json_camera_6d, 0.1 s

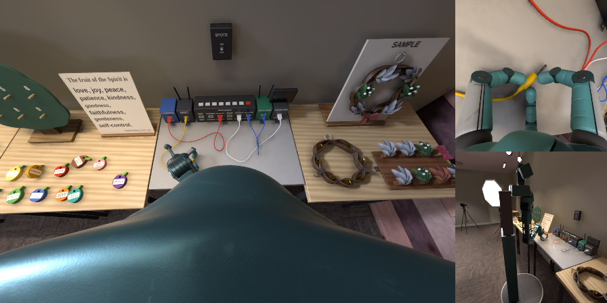R -168 43 766, 25 -9 96, 96 -10 -26, 22, tips 0 -18 137, 18 10 136, -17 10 137. Base. Head 1 64. Camera 717, 0 -44 -90
{"arm": {"position": [-0.168, 0.043, 0.766], "rotation": [-0.121, -0.991, -0.059, 0.959, -0.102, -0.263], "gripper": 0.022, "thumb": [0.000, -0.018, 0.137], "index": [0.018, 0.010, 0.136], "middle": [-0.017, 0.010, 0.137]}, "base": [0.000, 0.000, 0.000], "head": [0.025, 1.120]}

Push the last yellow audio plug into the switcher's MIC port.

{"arm": {"position": [-0.169, 0.045, 0.770], "rotation": [-0.120, -0.991, -0.059, 0.960, -0.101, -0.262], "gripper": 0.015, "thumb": [0.000, -0.016, 0.137], "index": [0.014, 0.009, 0.136], "middle": [-0.013, 0.007, 0.137]}, "base": [0.000, 0.000, 0.000], "head": [0.025, 1.120]}
